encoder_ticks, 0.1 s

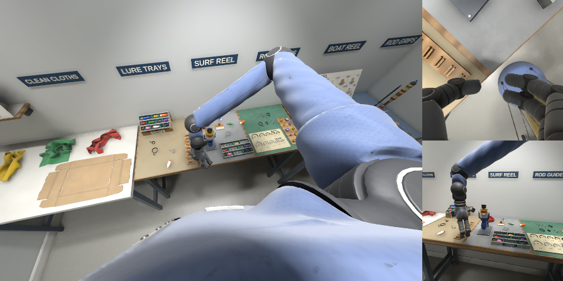R joints 82 23 -123 114 -60 -20 -41, 531 -57 73, -2 0 -100, -78 -62 1, 36, tips 0 -30 159, 15 28 161, -15 28 160. Torso joints 915. Head -15 56. Camera 127 -23 937, 53 -14 -83, -26 -97 0
2978,2306,654,3347,1367,1816,1587,36,0,-30,159,15,28,161,-15,28,160,915,1877,2686

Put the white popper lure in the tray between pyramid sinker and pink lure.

2980,2234,667,3295,1363,1841,1533,36,0,-30,159,15,28,161,-15,29,160,915,1878,2686
